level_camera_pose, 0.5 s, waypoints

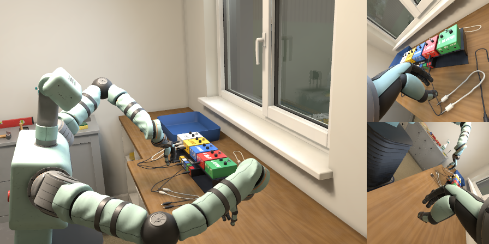R 104 618 1040, 0 100 0, -44 0 90, 20, tips 13 23 104, 20 56 106, 5 55 105. L -92 648 1580, 0 100 0, -45 0 -89, 19, tips 12 -23 104, 20 -55 105, 6 -55 105. Base. Camera 804, -2 29 96, 100 5 0
R526655510500600500456500590020t500500500i500500500m500500500 L477662645500600500455500411019t500500500i500500500m500500500 B500500500

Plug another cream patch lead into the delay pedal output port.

Rt500501500i501500500 L476685644500600500452500412019t501500500
